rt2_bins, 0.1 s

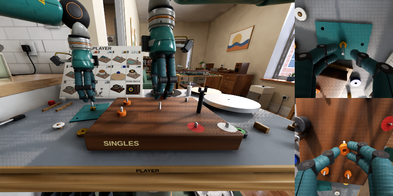R 453 -33 106, -3 -1 -100, -96 -27 3, 11, tips 0 -15 145, 12 14 146, -12 12 147. L 526 201 72, 0 0 -100, 97 24 0, 23, tips 0 21 145, 12 -20 146, -12 -20 147. Base. Head 0 19. Camera 192 0 178, 95 0 -32, 0 -100 0

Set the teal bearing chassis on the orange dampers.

0 129 128 125 128 128 128 255 128 128 128 128 128 128 128 128 128 127 128 121 128 128 128 210 128 131 129 128 126 129 128 127 129 128 128 128 128 128
